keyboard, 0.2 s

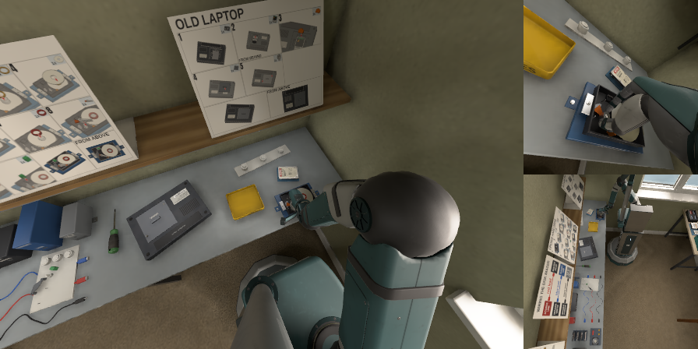R 137 760 251, 1 100 0, -7 0 100, 8, tips 15 30 124, 16 63 126, 6 44 70. Base. Head 68 62. Camera 801, 0 88 47, 100 0 0

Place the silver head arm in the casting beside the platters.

> z5 index -1 1 0 middle 0 0 2
